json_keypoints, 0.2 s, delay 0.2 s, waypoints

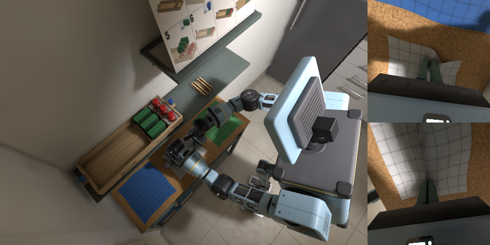R 593 29 736, 7 19 -98, 94 -35 0, 3. L 662 195 736, 6 19 -98, 94 -33 0, 8. Base. Camera 415 452 1978, 22 -38 -90, -90 -43 -4
{"right": {"points": [584.4, 5.7, 853.2, 582.2, 32.8, 735.7, 603.7, 24.9, 735.7]}, "left": {"points": [653.9, 172.4, 853.7, 675.1, 190.7, 736.1, 648.4, 200.0, 736.2]}, "base": [0.0, 0.0, 0.000]}

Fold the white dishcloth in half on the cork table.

{"right": {"points": [584.7, 5.0, 875.2, 583.6, 31.6, 757.6, 604.2, 24.0, 757.8]}, "left": {"points": [653.2, 174.9, 875.7, 675.0, 192.6, 758.3, 649.4, 201.4, 758.0]}, "base": [-0.4, -0.4, 0.000]}
